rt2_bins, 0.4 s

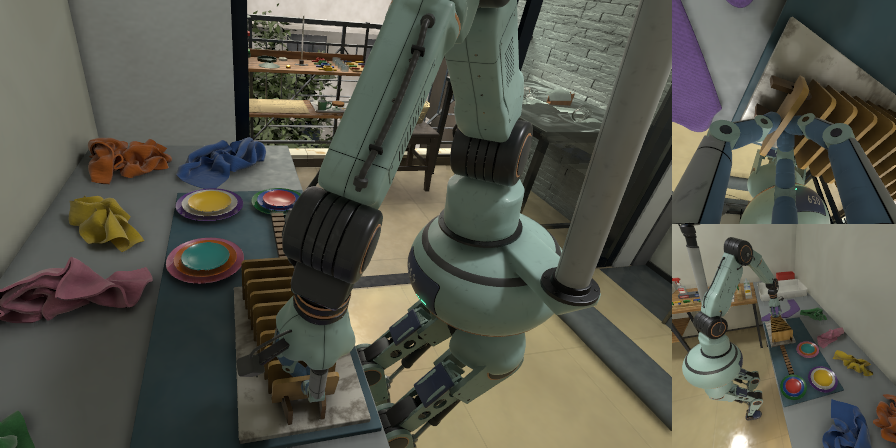R 355 287 89, 2 -14 -99, -1 -99 14, 2, tips 0 -12 146, 5 5 145, -6 5 145. Base. Camera 440 627 548, -24 -81 -53, -97 23 9

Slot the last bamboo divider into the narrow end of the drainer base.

0 128 122 124 161 127 128 250 128 128 128 128 128 128 128 128 128 128 128 128
